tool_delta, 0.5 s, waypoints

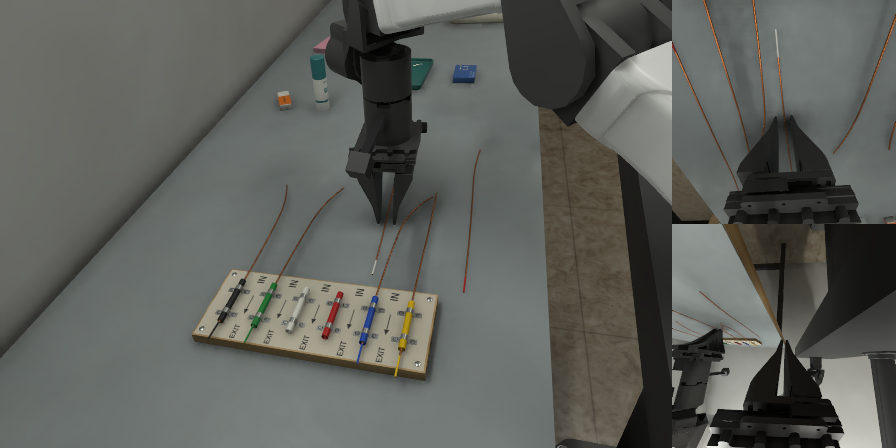R 299 334 642, -29 67 -69, 91 -3 -41, 4. L 25 402 526, 0 100 -1, -97 0 22, 18. Camera 1214, -6 61 79, 100 10 0

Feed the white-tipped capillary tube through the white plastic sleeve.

R500500500 L500501500500500500492
